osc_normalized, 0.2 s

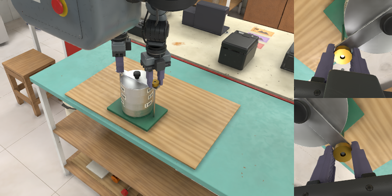R 231 -82 203, 0 0 -100, 85 -52 0, 31. L 229 87 203, 0 0 -100, -74 -67 0, 31. Base. Camera -421 -533 791, 61 46 -64, 61 -80 1

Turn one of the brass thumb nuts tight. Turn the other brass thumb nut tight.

[0.000, 0.000, 0.000, 0.000, 0.000, -0.658, 1.00, 0.006, -0.001, 0.000, -0.001, -0.001, -0.654, 1.00, 0.000, 0.000, 0.000]
